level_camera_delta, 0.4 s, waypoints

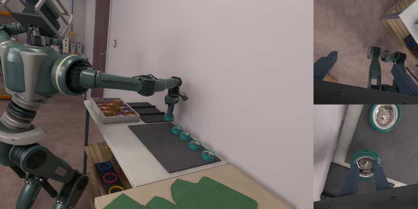R 146 419 1179, 0 100 0, -42 0 -91, 27. L -670 198 1382, 0 100 0, 90 0 -43, 110. Base. Camera 499, 4 30 95, 99 -15 0

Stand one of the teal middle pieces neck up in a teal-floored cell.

R428475542500499500507 L500500500 B499500500
